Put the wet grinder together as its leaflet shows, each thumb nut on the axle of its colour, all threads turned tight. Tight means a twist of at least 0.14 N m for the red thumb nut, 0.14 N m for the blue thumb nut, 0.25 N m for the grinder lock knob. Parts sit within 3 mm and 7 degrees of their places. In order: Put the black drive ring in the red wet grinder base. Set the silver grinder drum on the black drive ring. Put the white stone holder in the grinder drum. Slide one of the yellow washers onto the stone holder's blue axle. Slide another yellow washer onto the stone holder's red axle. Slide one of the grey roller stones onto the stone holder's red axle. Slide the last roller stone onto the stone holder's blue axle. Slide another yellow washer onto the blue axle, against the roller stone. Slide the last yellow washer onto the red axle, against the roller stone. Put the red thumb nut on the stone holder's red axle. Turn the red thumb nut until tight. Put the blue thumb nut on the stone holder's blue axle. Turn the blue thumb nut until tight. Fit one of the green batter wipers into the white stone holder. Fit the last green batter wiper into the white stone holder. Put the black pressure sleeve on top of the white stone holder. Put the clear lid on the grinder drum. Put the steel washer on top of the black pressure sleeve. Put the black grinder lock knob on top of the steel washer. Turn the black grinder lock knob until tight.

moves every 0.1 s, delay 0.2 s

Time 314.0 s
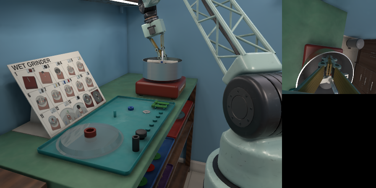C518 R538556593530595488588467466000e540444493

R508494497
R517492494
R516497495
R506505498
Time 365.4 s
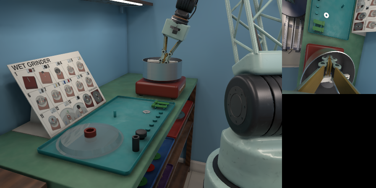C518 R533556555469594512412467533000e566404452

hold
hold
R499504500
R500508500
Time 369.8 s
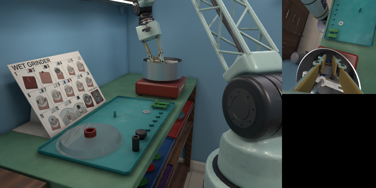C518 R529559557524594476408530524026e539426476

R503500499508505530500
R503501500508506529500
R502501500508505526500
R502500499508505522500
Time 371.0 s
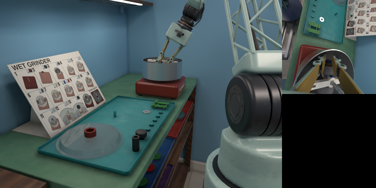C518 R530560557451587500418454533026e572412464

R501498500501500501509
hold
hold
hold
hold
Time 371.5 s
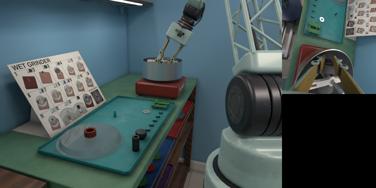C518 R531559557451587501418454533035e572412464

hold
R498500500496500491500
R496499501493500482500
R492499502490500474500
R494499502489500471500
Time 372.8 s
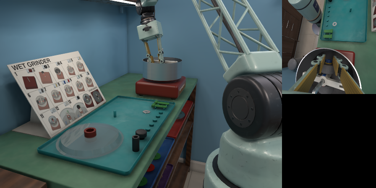C518 R526559559522593472412531536035e539430480

hold
R500501500500500501500
R501501499503500509490
R503501498507500519500
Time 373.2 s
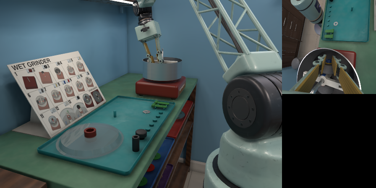C518 R527559558525593472413534535026e537430480

R505500498510500527500
R505501497511500531500
R505502497510500531500
R506501497510500529500
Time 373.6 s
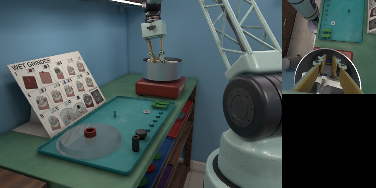C518 R528559558506598480408513537027e547421473

R505501498509501526500
R505500498508501523500
R503500499506501517500
R502498499504500512500
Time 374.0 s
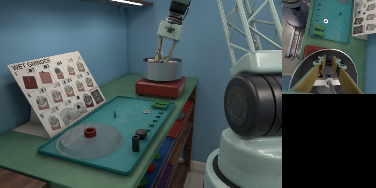C518 R530559557467594494411471535026e565413465

R501498499502500506500
hold
hold
R500498500500500502510
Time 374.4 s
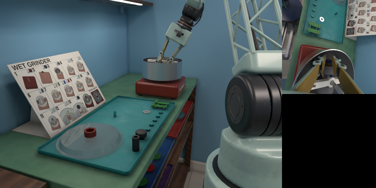C518 R530560557452588501417454533026e572412464

R500498500500500502509
hold
hold
R501500500
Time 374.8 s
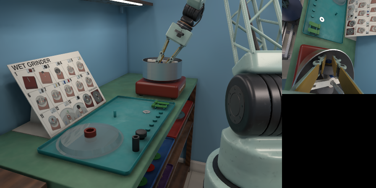C518 R530560557451587500418454533028e572412464

hold
hold
hold
hold
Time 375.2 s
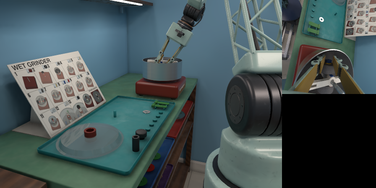C518 R530559557451587501418453533035e572412464

hold
R501492499498500493500
R501484499496500486500
R497478500495501478500
R494480503495501473500
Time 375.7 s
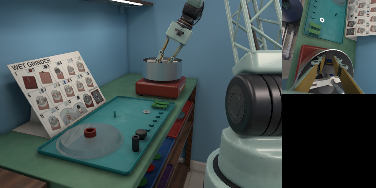C518 R531557557455589499416458534035e571412464

R492474504497498472500
R494467503498494474500
R497467497498489480500
R499473489498485486500
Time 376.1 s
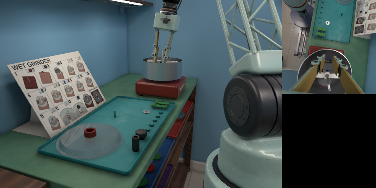C518 R529548557487599493407490535035e559410460

R503485475497479490500
R504495461495474490500
R500510458493472490500
R496520461492472490500
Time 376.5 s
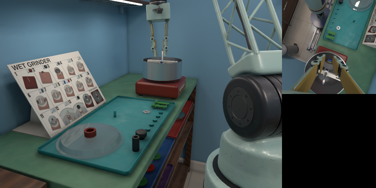C518 R529538551507599490401508511035e551408456

R493528466490473491500
R490533468489474491500
R489535470488474491500
R489534470488475492500
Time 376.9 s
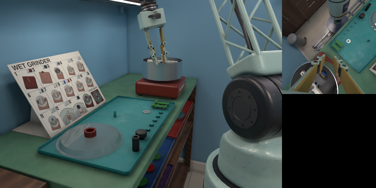C518 R527547535524596486406519471035e543406451

R490534470487476493500
R490533470486476493500
R489534470485476493500
R489534470484477493500
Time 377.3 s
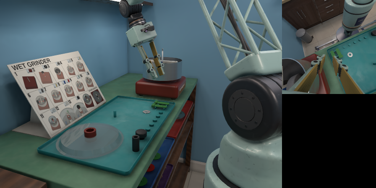C518 R523561523540590481426520436035e531412455

R489533471483479494500
R490532472483480495500
R493527479487485496500
R495522488492492498500
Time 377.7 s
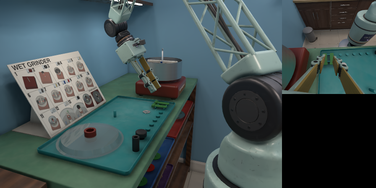C518 R518575511555580477452508412035e517421460

R498514495497497500500
hold
hold
R500500501
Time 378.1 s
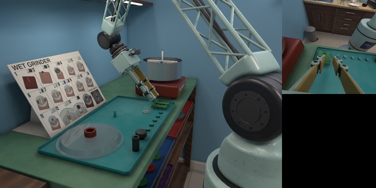C518 R516583506560576477464500407035e508428463

hold
hold
R507504499
R513509498
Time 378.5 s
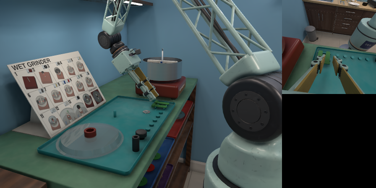C518 R516583506560577477463500407035e508427463

R515513497499500500500
R511513497
R507512498
R503510499
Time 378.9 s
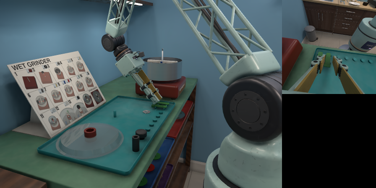C518 R521587505560577476463499407035e510428465

R499507498
R498503496
R498500495
R498498496
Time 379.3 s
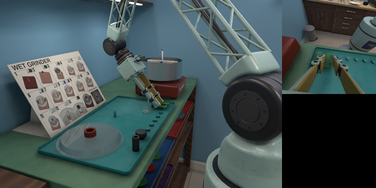C518 R522590504560576476463499407035e509430467

R494492500
R490487505500501500500
R488488509
R489494509
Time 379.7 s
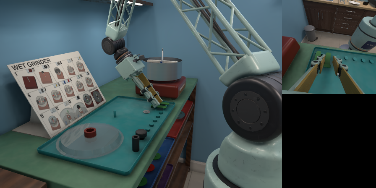C518 R520588504560577476463500407035e509429465

R492498505
hold
hold
hold
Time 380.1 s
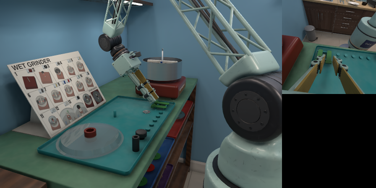C518 R516586507559577475462500407035e508429465

hold
R501506500500499500500
R501513500
R501516500500498500500
R501513500
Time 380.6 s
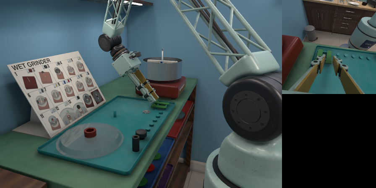C518 R516586507560577476463500407035e507430465

R500507499
hold
hold
R500499501501500500495
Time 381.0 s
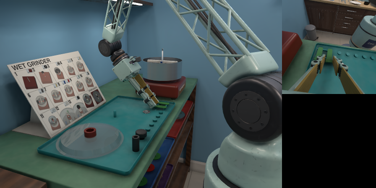C518 R517592506560576477464500407035e505433467

R500500500
R500500500
R500500500500500500497
hold
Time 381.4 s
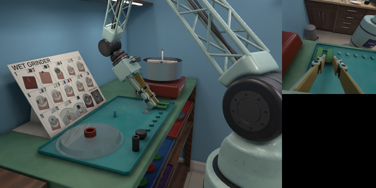C518 R517592506560576477464500407032e505432467

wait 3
R500488500503503503500
R500474501507506507500
R501458502511509511500
R502453506512512512500
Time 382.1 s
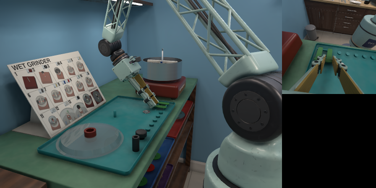C518 R517591506559577477463501407031e507431466

R506451513513515512500
R509454522513518511500
R513457530512520510500
R515459536511521509500
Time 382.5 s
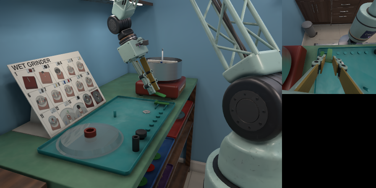C518 R518572509544589484448510415031e523413452

R517461539510521509500
R516461539510522509500
R516461539510522509500
R516462539509522510500
